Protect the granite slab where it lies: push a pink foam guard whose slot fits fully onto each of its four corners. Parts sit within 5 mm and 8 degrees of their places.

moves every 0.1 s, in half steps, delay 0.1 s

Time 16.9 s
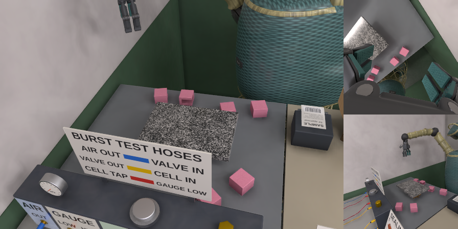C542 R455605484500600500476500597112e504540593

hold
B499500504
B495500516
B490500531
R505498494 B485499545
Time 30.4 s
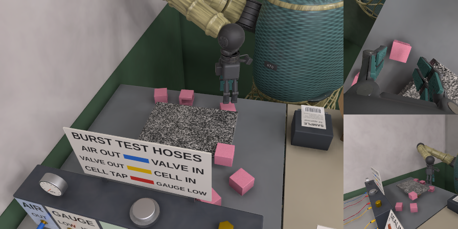C542 R537676469499600500503500400070e465583557

R502514500
hold
hold
hold
R500500500
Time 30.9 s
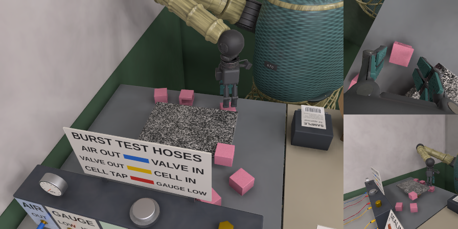C542 R537680469499600501503501400071e464585556

R500504500
R500520500
R500536500
R502540500
R502536500498500500489e491522487
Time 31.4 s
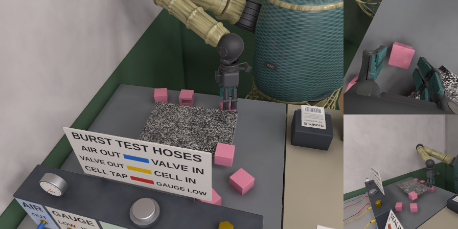C542 R537685469499600501503501400070e463587554

R500526500e493518491
R500514500
R500506498
hold
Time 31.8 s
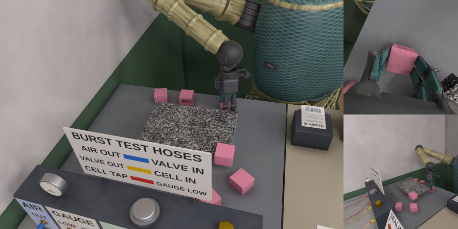C542 R537691469499600500503500400059e462590552

hold
R500498500500500500473
R502498500
hold
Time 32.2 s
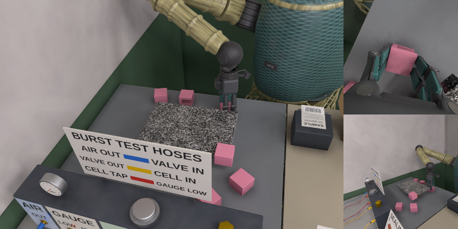C542 R537691469499600500503500400056e462590552

hold
hold
hold
R504494498502508500500
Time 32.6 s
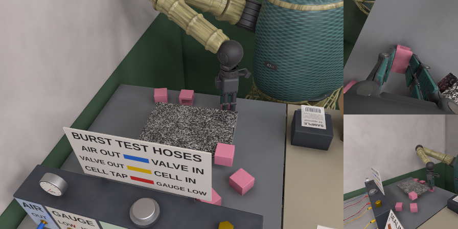C542 R537690469499600500503500400034e462589552

R510478497500516500500
R520450496500530500500e520464504
R529428495500544500500e530448505
R533430491500556500500e538440500
